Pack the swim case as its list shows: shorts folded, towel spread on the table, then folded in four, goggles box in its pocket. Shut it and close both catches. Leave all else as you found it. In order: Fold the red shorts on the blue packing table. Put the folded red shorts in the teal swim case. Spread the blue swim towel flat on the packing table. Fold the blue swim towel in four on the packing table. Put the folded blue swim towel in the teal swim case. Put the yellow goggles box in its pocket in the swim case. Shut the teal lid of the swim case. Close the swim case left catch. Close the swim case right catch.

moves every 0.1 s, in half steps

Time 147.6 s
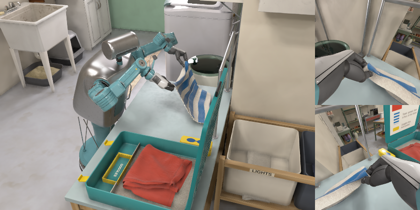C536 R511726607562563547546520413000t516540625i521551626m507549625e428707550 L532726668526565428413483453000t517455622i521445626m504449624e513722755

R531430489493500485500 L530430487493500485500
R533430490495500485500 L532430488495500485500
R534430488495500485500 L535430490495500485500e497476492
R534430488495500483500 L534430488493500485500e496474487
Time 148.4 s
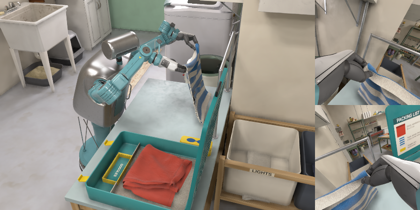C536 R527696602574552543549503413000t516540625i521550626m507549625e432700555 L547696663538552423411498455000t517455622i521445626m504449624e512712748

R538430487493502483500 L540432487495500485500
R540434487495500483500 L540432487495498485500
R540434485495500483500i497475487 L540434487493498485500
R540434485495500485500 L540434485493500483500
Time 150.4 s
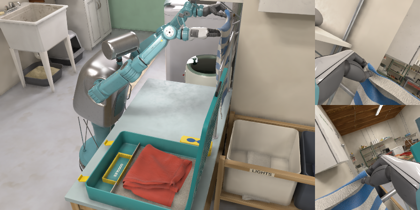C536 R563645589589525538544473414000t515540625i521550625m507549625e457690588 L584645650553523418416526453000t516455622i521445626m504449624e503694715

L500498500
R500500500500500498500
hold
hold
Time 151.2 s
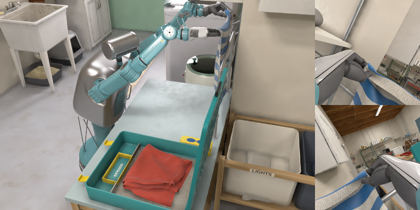C536 R563645589589525537544472414000t515540625i521549625m507549625e457691588 L584645650553523419416526453000t516455622i521445626m504449624e503693715

hold
hold
hold
hold
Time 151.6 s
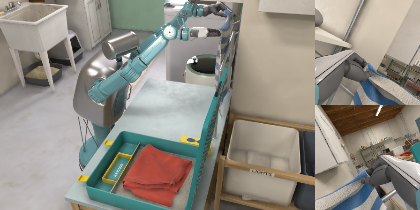C536 R563645589589525537544472414000t515540625i521550625m507550625e457691588 L584645650553523419416526453000t516455622i521445626m504449624e503694715

hold
hold
hold
hold
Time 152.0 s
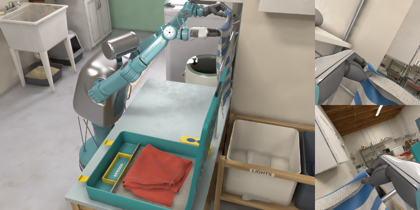C536 R563645589589525537544472414000t515540625i521550625m507550625e457691588 L584645650553523419416526453000t516455622i521445626m504449624e503693715

hold
hold
hold
hold
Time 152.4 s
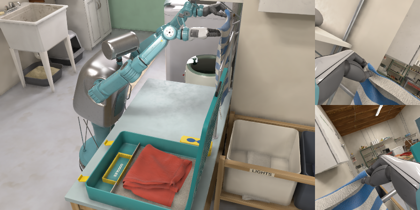C536 R563645589589525537544472414000t515540625i521550625m507550625e457691588 L584645650553523419416526453000t516455622i521445626m504449624e503693715

hold
hold
hold
hold
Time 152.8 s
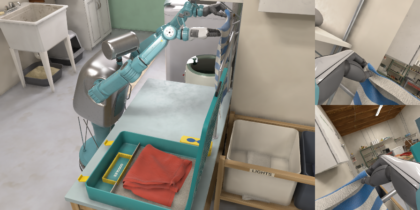C536 R563645589589525537544472414000t515540625i521550625m507550625e457691588 L584645650553523419416526453000t516455622i521445626m504449624e503693715

hold
hold
hold
hold
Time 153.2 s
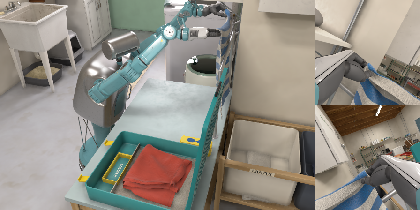C536 R563645589589525537544472414000t515540625i521550625m507550625e457691588 L584645650553523419416526453000t516455622i521445626m504449624e503693715

hold
hold
hold
R496512501500500502500 L494512501500500502500
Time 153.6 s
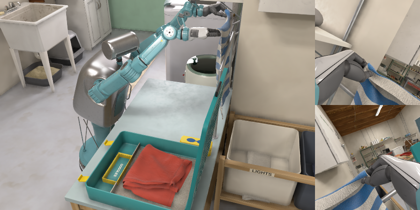C536 R563645590589525538544473414000t515540625i521550625m507550625e457691588 L584645650553523418416526453000t516455622i521445626m504449624e503693715

R490524502 L489524504501500504500
R487532504503502504500 L487532506501500504500
R483534507503502506500e479504461 L485534505501502506500
R479538508501500508500 L481538507503502508500
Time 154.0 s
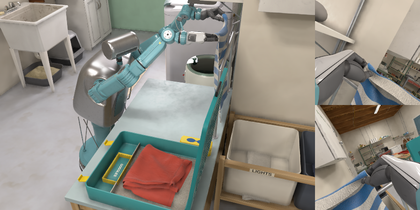C536 R560652591589527537544475413000t515540625i521550625m507549625e454692580 L581652651552526418415523453000t517455622i521445626m504449624e507697721

R475540506501498508500 L477540508503502508500
R475544508504500510500 L473542509504500510500
R471544511504500511500 L471544509504500511500
R466544512504500513500 L466544512504500513500
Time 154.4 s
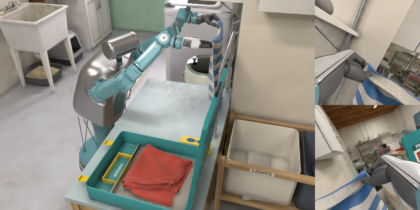C536 R554661592587533538545480413000t515540625i521550625m507550625e449695572 L575661653550531419413518454000t517455622i521445626m504449624e510702729

R464544512504500513500 L464546512505500515500
R462546515505500515500 L462546513507502515500e502508534
R458548515505498515500 L458546515507502515500
R454546516505498515500 L454546516507500515500
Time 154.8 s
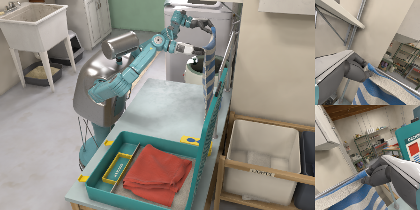C536 R546672596583540539547488413000t515540625i521550625m507550625e444697566 L566671656546539420412511454000t517455622i521445626m504449624e511704736

R454548514507500517500e474502478 L454548516507500515500
R454550516507500517500 L454550516505500517500
R452548518505500517500 L452550516505500517500
R454548516505500515500 L454550516507500517500
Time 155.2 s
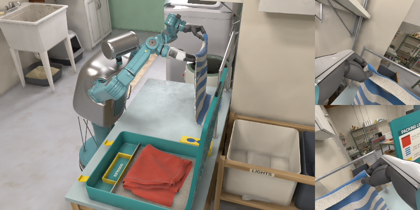C536 R536682599578548541548498412000t515540625i521550626m507550625e439698561 L556682660541547422411502454000t517455622i521445626m504449624e511707741

R454550516505500515500 L456550516507502515500
R454550516505498515500 L454548516507502515500e498508523
R456548516505498515500e479506485 L454548516507500515500e498506523
R456548516505500515500e478500488 L456548516505500515500e501506518
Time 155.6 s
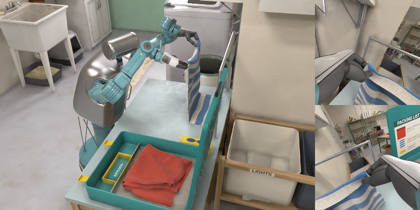C536 R526693602573554543548506412000t515540625i521550626m507550625e436700557 L547693663535555424411495455000t517455622i521445626m504449624e511709746

R454544516504500513500 L456544516504500513500
R458546515504500513500 L458546515506500513500
R462546513504500513500 L462546513506500513500
R462542513504500513500 L462542513504500513500e493498517
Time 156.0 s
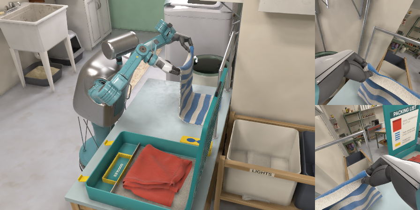C536 R517703606568559545547513412000t515540625i521550626m507550625e432701554 L538703666530560426412488454000t517455622i521445626m504449624e511712749

R462538513504500513500 L462538513504500511500e488492526
R464536512504500511500 L464534512504500511500e490492522
R468534512504498510500 L468534512504502511500e491494516
R469532511504498510500 L469530511504502510500e489494520
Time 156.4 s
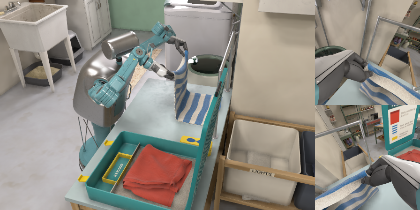C536 R509711608563562547546519413000t515540625i521550626m507550625e430703552 L530711669525564427413482454000t517455622i521445626m504449624e509710754

R473530509502500510500 L471530511504500510500e491494516
R477524508502500510500 L477526508503500508500
R479518508503500508500 L479520508503500508500
R487512504 L489512504
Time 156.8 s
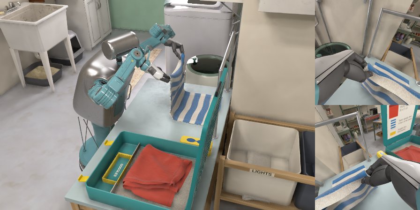C536 R504716610559565548545523413000t516540625i521550626m507550625e428704552 L525716671522566429414479454000t517455622i521445626m504449624e508710756

R496506501 L496504501
hold
hold
hold
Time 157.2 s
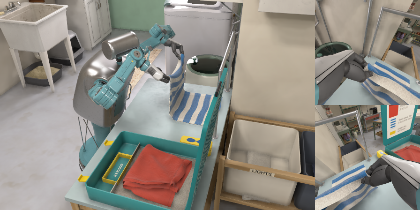C536 R504716610559565548545523413000t516540625i521550626m507550625e428704551 L525716671522567429414479454000t517455622i521445626m504449624e508710756

hold
hold
hold
hold
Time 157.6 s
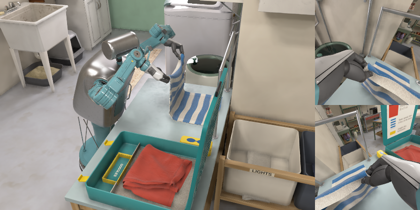C536 R504716610559565548545523413000t516540625i521550626m507550625e428704551 L525716671522567429414479454000t517455622i521445626m504449624e508710756

hold
hold
hold
hold
hold
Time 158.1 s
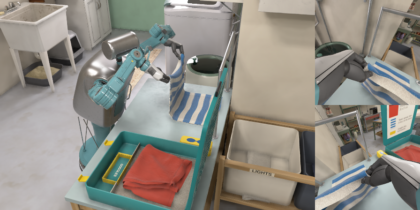C536 R504716610559565548545523413000t516540625i521550626m507550625e428704551 L525716671522567429414479454000t517455622i521445626m504449624e508710756

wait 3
R502500500 L502500500 B499500500
R506500499 L506500499 B497500500
R508500499 L508500499 B496499500
R510500496 L510500496 B495499500
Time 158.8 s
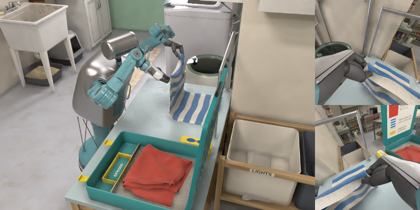C536 R504716610559565548545523413000t516540625i521550626m507550625e428704552 L525716671522567429414478454000t517455622i521445626m504449624e507710756

R513500494 L511500494 B494500500
R515500495 L515500495 B493500500
R516500497 L518500497 B491500500
R519500495 L519500495 B490500500
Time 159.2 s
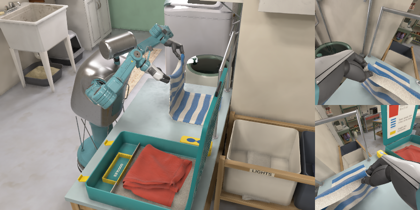C536 R504716610559565548544523413000t516540625i521550626m507550625e426705553 L525716671522567429414478454000t517455622i521445626m504449624e505711756

R521498494e505496503 L519500495 B489499500
R523498494 L523500494 B488499500
R523498490 L525500492 B488499500
R525500492 L527500493 B487500500
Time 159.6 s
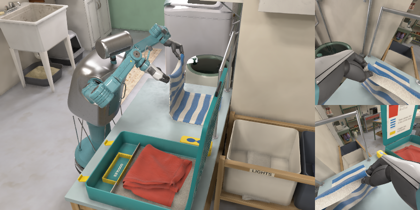C536 R504716610559565548545523413000t516540625i521550626m507550625e423705555 L525716671522567429414478454000t517455622i521445626m504449624e501712757

R529502491 L529500491 B486500500
R529500493 L529498491 B485499500
R529500491 L529500491 B485499500
R531500491 L531500491 B484499500
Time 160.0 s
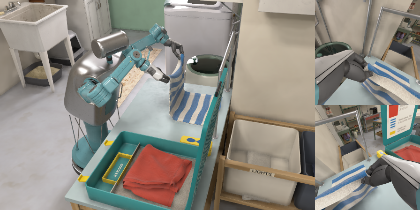C536 R504716610559565548545523414000t516540625i521550626m507550625e419705558 L525716670522567429414478454000t517455622i521445626m504449624e495713757

R533500492 L533500492 B484500500
R533500490 L531498491 B484500500
R532500488 L533500490 B484499500
R532500488 L533500490 B483499500
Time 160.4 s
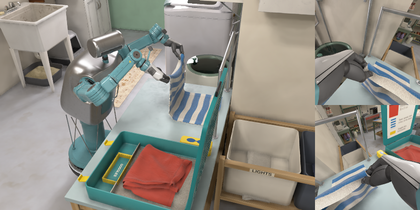C536 R504716610559565548545523414000t516540625i522550626m507550625e416706561 L525716671522567429414478454000t517455622i521445626m504449624e490714757

R531500491 L531500491e502496489 B483499499
R531500493e512498508 L531500493 B484499499
R533500490e510492510 L533500490 B484499500
R531498489e514498510 L531500491 B485500500
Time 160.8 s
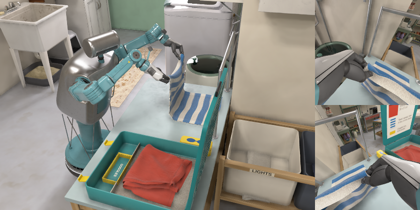C536 R503716610559565548544523413000t516540625i521550626m507550625e412706565 L524716670522567429414478454000t517455622i521445626m504449624e483713756

R529498491e514502508 L529500491 B485500500
R531500493e516502509 L531502491 B485499500
R527500491 L527500491 B486499500
R525500492 L525498492 B487500500
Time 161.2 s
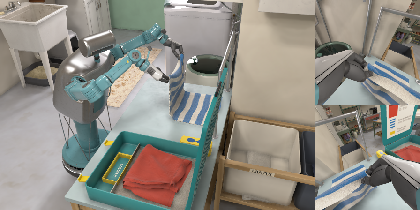C536 R503716610559565548544523413000t516540625i521550626m507550625e409706569 L524716670522567429414478454000t517455622i521445626m504449624e478714755

R525502492 L527500493 B488500500
R523500494 L523500494 B488499500
R519498495 L519498493 B489499500
R517500495 L517500495 B491500500
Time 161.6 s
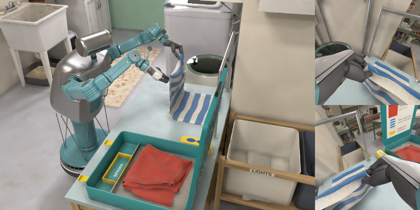C536 R503716610559565548545523413000t516540625i521550626m507550625e406707572 L524716670522567429414479454000t517455622i521445626m504449624e473714754

R517500495 L518502497 B492500500
R515500495 L515502495 B493500500
R511498496 L511498496 B494500500
R510500496 L510498496 B495500500
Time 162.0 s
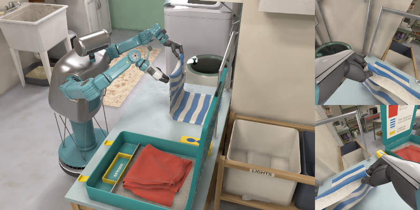C536 R503716610559565548544523413000t516540625i522550626m507550625e405707575 L524716671522567429414479454000t517455622i521445626m504449624e471714754

R508502499 L508500499 B496499500
R504500497 L504500499
L502500500
R502500500
